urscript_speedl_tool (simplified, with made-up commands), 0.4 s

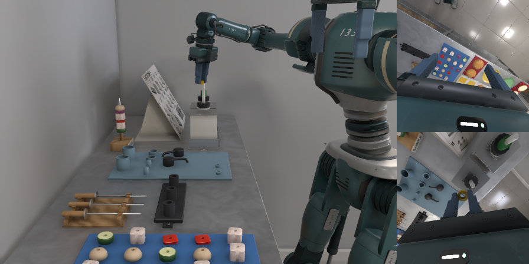R 9 212 1450, -10 99 9, 63 -1 77, 23. L 234 47 684, 0 100 0, 28 0 -96, 110. Base. Camera 1341, 0 27 96, 100 0 0

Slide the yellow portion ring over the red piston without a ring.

right: speedl(in_tool([-0.006, 0.032, 0.000, 0.00, 0.00, 0.00]), a=5)
right: rq_move(210)
left: speedl(in_tool([0.000, 0.000, 0.000, 0.00, 0.00, 0.00]), a=5)
left: rq_move(0)
set_base([0.000, 0.000, 0.000])
